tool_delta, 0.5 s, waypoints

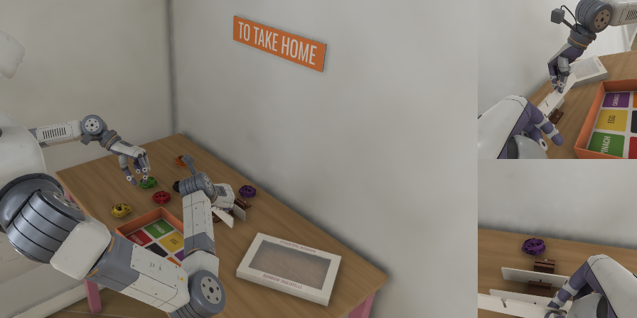R -48 811 1091, -22 86 45, 88 -2 47, 0, tips 15 38 124, 17 52 125, 6 45 65, -10 43 57, -22 41 52. L -291 772 1151, 26 90 -34, -95 31 9, 9, tips 15 -29 125, 15 -64 125, 6 -43 75, -10 -41 66, -22 -39 59. Base. Camera 905, 2 51 86, 100 -3 0

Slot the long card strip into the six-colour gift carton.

R455319477495500509500t500507498i501494498m500500500r500500500l501499501 L500500500500500500499t500500500i499500500m500500500r500500500l500500500 B500500500
